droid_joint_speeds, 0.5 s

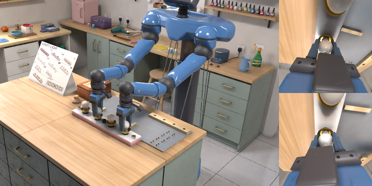R joints -14 68 36 0 -104 88, 727 -59 80, -1 0 -100, -96 -27 1, 45. L joints -5 63 47 0 -110 -83, 728 162 80, 0 0 -100, -100 -4 0, 44. Torso joints 582. Base. Camera 1858 1199 999, -69 -58 -43, -66 75 4

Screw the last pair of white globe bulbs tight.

[0.00, -0.01, 0.01, 0.01, 0.00, 0.41, 0.61, 0.00, -0.01, 0.02, 0.00, -0.01, -0.02, 0.61, 0.000, 0.000, 0.000, 0.000]
